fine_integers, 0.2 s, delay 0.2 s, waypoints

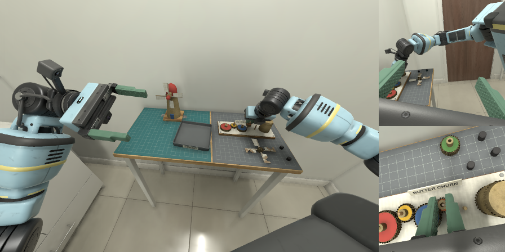R 596 -465 61, 49 -21 -85, -40 -92 0, 13. L 473 27 297, -40 -91 -7, -86 40 -31, 110. Head -17 41. Camera 213 -25 462, 72 -22 -66, -29 -96 0
59604,-46472,6085,28569,-5904,8229,1295,47265,2734,29671,7179,-16135,11095,11000,-2991,7209

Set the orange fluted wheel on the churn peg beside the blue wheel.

59585,-46474,4414,28570,-5844,8272,964,47273,2733,29668,7179,-16134,11095,11000,-3170,7209
